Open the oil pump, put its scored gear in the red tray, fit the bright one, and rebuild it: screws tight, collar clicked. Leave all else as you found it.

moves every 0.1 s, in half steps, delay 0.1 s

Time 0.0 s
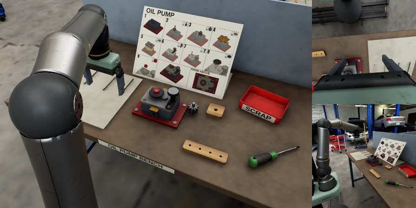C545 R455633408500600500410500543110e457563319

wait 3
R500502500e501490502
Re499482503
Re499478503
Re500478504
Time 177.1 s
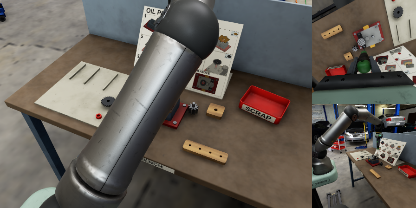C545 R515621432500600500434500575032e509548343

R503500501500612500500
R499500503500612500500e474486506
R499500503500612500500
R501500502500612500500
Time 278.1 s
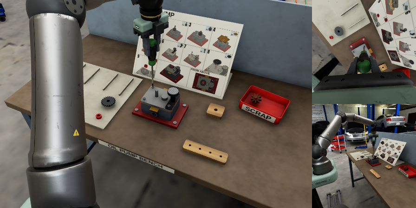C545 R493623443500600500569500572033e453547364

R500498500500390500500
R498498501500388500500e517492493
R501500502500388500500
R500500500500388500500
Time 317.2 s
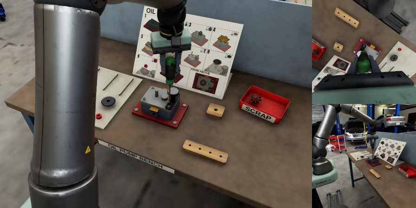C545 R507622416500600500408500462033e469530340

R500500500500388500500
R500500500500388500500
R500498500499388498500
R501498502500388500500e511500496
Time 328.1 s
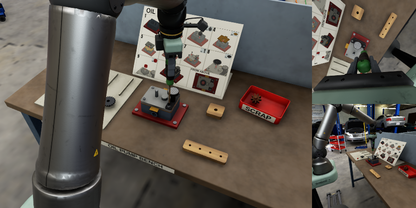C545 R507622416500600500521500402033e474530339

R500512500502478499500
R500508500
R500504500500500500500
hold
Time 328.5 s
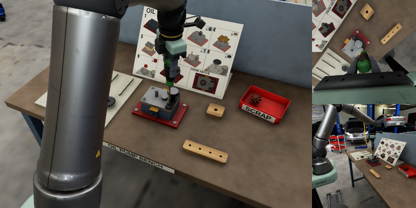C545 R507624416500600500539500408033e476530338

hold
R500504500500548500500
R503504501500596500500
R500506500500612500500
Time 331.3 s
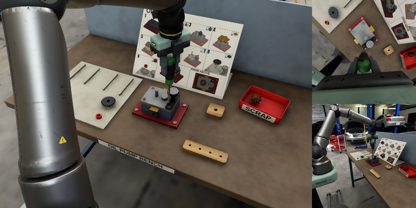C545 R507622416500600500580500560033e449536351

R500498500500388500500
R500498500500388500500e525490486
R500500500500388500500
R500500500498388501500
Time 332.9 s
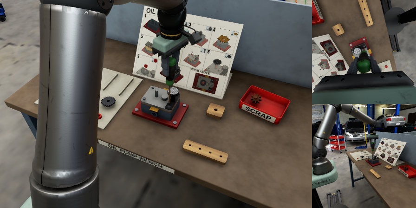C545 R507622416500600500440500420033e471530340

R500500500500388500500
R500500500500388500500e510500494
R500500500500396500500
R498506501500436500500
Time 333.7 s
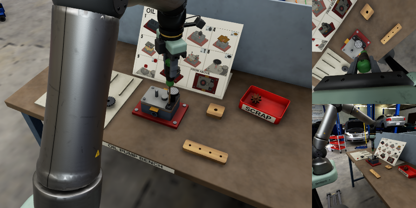C545 R507623416500600500539500408033e476530338

R501508502500550500500
R500508500500598500500
R500506500500614500500
R500506500500616500500
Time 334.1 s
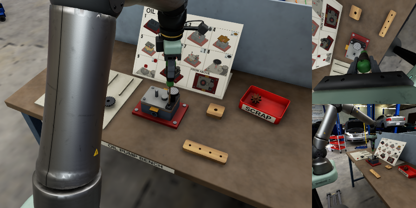C545 R507624416500600500483500401033e473530340

R500506500500616500500
R500506500499616498500
R500506500500616500500
R500506500500616500500e474504515
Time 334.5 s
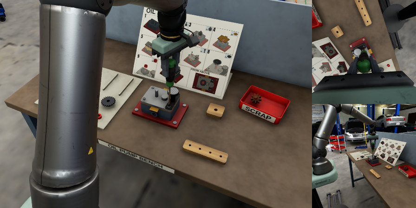C545 R507624415500600500420500440033e470530341

R500506500500616500500
R498506501499616498500
R500506500500616500500
R500506500500616500500
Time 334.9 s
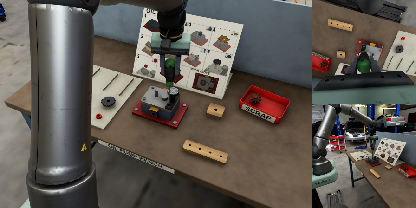C545 R507624415500600500403500523033e465531343

R501506502500616500500
R501506502500616500500
R500506500500616500500e468510517
R498506501499618498500
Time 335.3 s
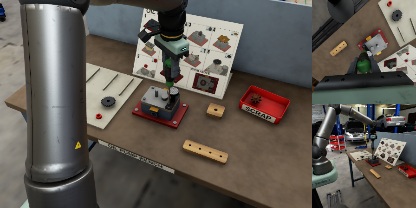C545 R507624416499600500454500589033e461532346

R498506501499618498500
R501506502500618500500
R501506502500618500500
R501508502500618500500
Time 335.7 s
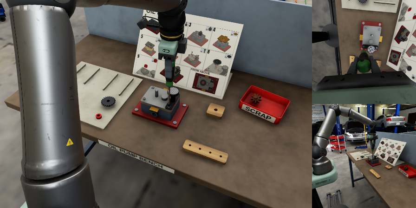C545 R507624416500600500538500593033e455534349

R500508500499620498500e462522524
R500508500500616500500e460524524
R500508500499590498500e471518518
R498508501499560498500e481514512
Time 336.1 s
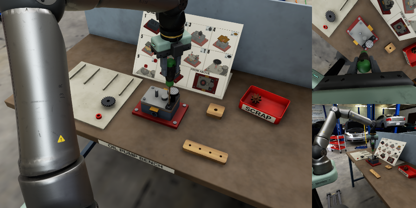C545 R507624416500600500593500537033e448538353

R500508500500550500500e483512511
R501500502500486500500
R501500502500468500500
R502500499
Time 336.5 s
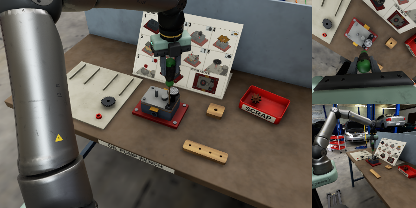C545 R507624416500600500595500531033e446539354

hold
hold
R500496500
R500494500
R500492500499508498500
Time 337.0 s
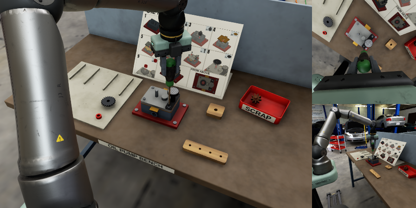C545 R507624416500600500595500531033e447538354

R500492500500514500500
R498496501500510500500
hold
hold
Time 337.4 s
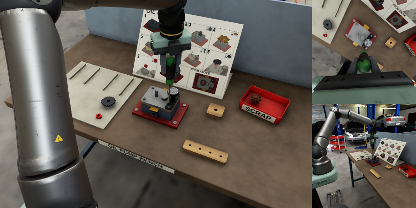C545 R507622416500600500597500524033e446538354

hold
R502496499500452500500
R500490500500406500500
R500488500500392500500
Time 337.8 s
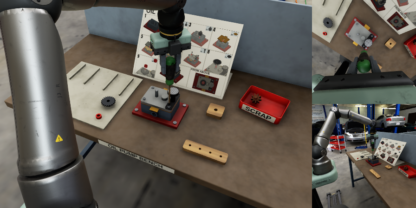C545 R507622416501600500592500538033e447538353

R494490502500390500500
R489492504500390500500
R486492503500390500500
R483494507498390501500e516490487
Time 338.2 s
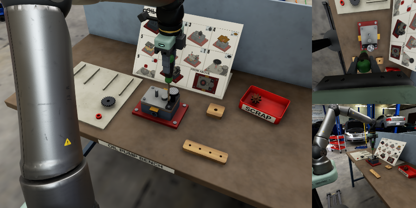C545 R506620416501600500534499594033e454533348

R480494510498390501500e512494491
R477494511500390500500
R474494510500390500500
R472496511500390500500
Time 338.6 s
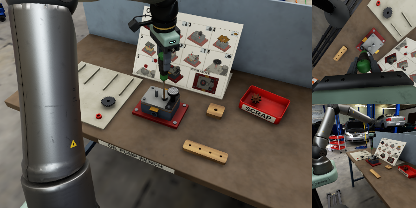C545 R502619418500600500452500588033e457531345

R471498514500390500500
R471498514500390500500
R473498513500390500500
R473500513500390500500
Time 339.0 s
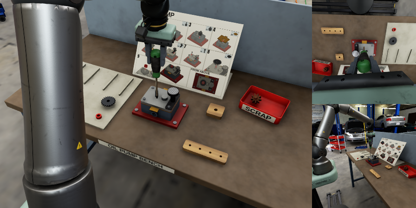C545 R496618421500600500403500523033e460530343

R473502513500390500500e505502502
R475502512500390500500
R477504511499390498500
R480504510499390498500
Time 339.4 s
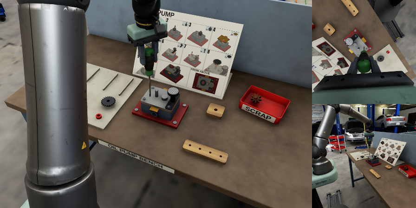C545 R490618424500600500418500442033e462530343

R482504509500390500500
R485506506500390500500
R489506504500390500500
R493508503500390500500
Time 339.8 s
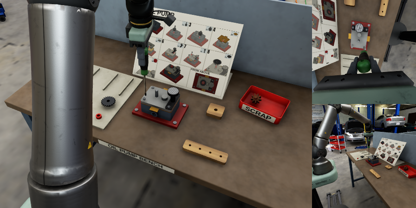C545 R485620426501600500499500400033e467530343

R499508503500388500500
R501508502500390500500e516502502
R500508500500398500500e513502501
R498512501500436500500
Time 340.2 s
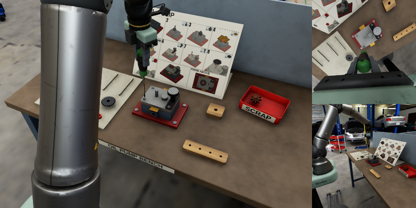C545 R485621426500600500567500426033e470531343

R500514500500478500500
R500510500
hold
hold
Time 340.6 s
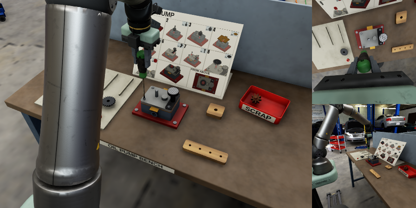C545 R485623426500600500585500448033e471531343

hold
R500506500500548500500
R500506500500596500500
R500506500499612498500
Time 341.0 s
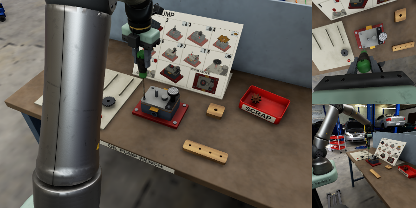C545 R485623426500600500577501436033e471531343

R500504500500614500500
R502504499500616500500
R500504500500614500500
R500504500500614500500e471502507
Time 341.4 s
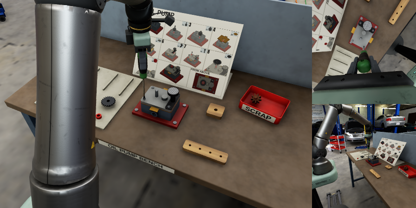C545 R485623426500600500503500400033e467531344

R500504500500614500500
R500504500499614498500
R500504500500614500500
R500504500500616500500
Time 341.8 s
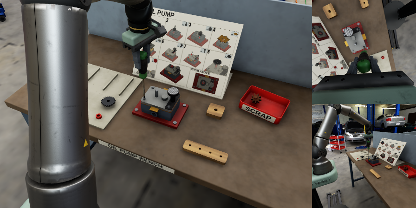C545 R485623426500600500427500432033e461532345

R500504500500616500500
R500504500500614500500
R500504500500614500500e469506510
R498504501499614498500
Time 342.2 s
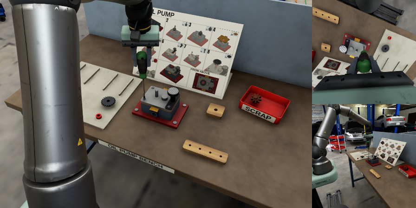C545 R485623426500600500401500511033e457532346

R498504501499614498500
R500504500500614500500
R500504500500616500500
R500504500500616500500
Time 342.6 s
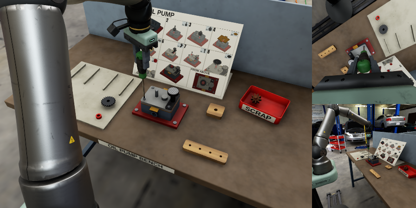C545 R485623426500600500453500588033e449534349

R500504500500614500500e464516512
R501504502500614500500
R499504503499614498500
R500504500499614498500
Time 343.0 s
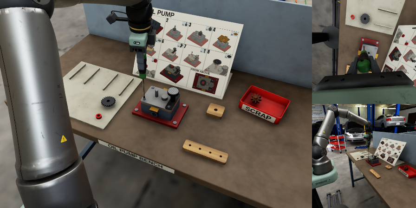C545 R485623426499600500526500597033e444537351

R500504500500608500500
R500496500500568500500
R500488500499516498500
R500488500499456498500
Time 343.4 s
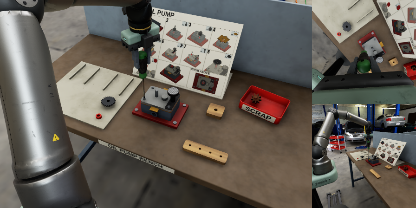C545 R485623426500600500583500556033e439539353

R500494500500410500500
R500498500500392500500e526484490
R499500498500390500500
R500500500500388500500
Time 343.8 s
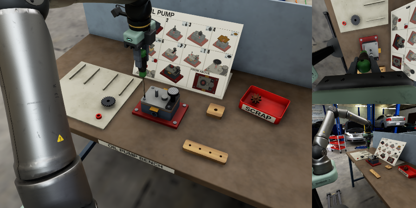C545 R485622426500600500541500591033e443537351

R502500499500388500500
R500498500500388500500
R498500501500388500500
R500500500498388501500
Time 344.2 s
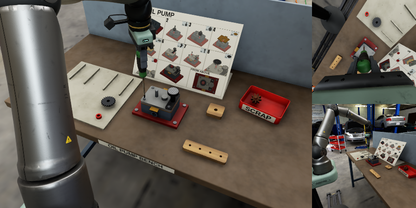C545 R485622426500600500458500591033e449534348

R501500497498388501500e519496495
R502498499500388500500
R500500500500388500500
R500500500500388500500
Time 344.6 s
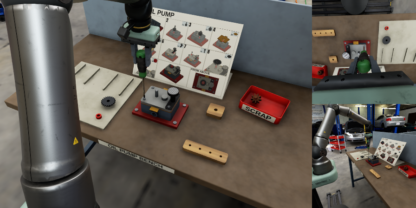C545 R485622426500600500404500527033e455532346

R500500500500388500500
R500500500500388500500
R501500502500388500500
R501500502500388500500
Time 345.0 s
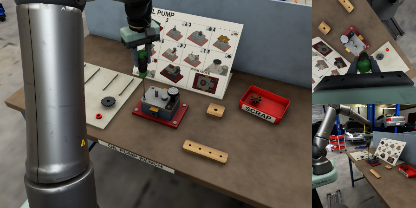C545 R485622426500600500416500445033e460531345

R500500500500388500500e516498496
R500500500500388500500
R500500500500388500500
R500500500500388500500
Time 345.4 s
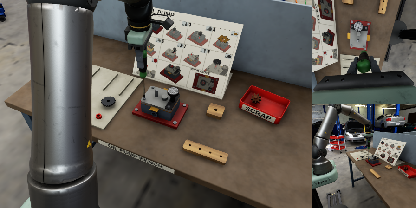C545 R485622426500600500486500401033e465531344

R500500500500396500500
R500506500500436500500
R500512500500478500500
R500510500
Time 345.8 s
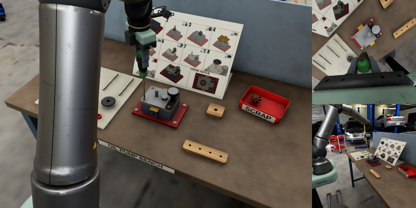C545 R485623426500600500553500415033e469531344

hold
hold
R500504500500548500500
R500504500500596500500
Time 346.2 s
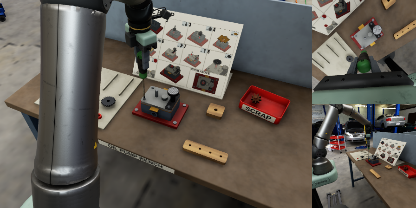C545 R485623426500600500555500417033e469531344

R500504500499612498500e471502507
R500504500500614500500
R500504500500614500500
R500504500500614500500
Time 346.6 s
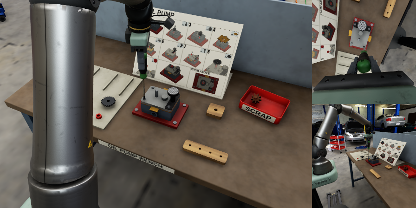C545 R485623426500600500481500402033e464531345

R500504500500614500500
R500504500499616498500
R500504500500616500500
R500504500500614500500e469506508
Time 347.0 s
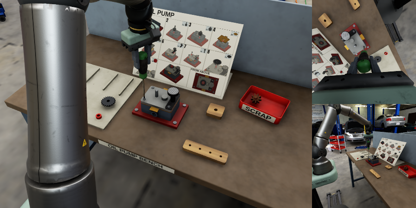C545 R485624426500600500409500460033e459532346

R500504500500614500500
R498504501499614498500
R498504501499616498500
R500504500500616500500
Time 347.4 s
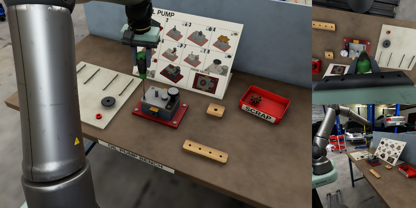C545 R485624426500600500405500532033e454533347

R500504500500614500500
R500504500500614500500e466512511
R500504500499614498500
R500504500499614498500
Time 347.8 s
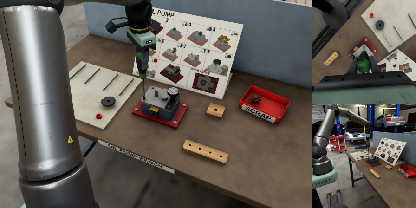C545 R485624426499600500463500593033e448535349

R500504500500614500500
R501504502500616500500
R501504502499616498500
R500504500499606498500e463520515
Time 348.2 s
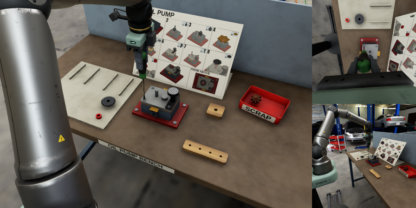C545 R485624426499600500546500589033e442537351

R500496500499566498500
R500488500499518498500
R500488500500458500500
R500494500500410500500
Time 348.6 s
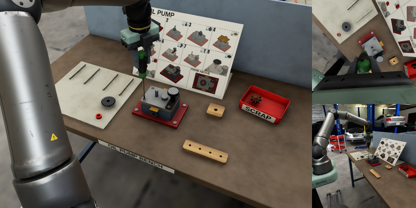C545 R485623426500600500582500557033e438540353

R500500500500392500500
R499500498500390500500
R500498500500388500500
R500498500500388500500e525490492
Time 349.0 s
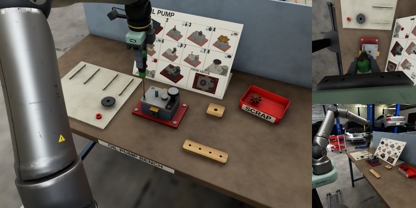C545 R485622426500600500521500598033e444536350

R500500500500388500500
R498500501500388500500
R502498499500388500500
R502500499498388501500
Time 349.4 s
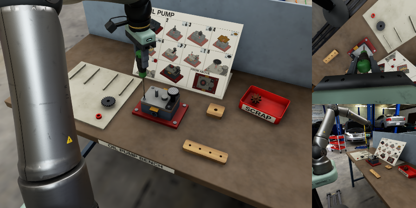C545 R485622426500600500439500580033e450534348

R500500500498388501500
R500500500500388500500
R499500498500388500500e517494493
R500500500500388500500
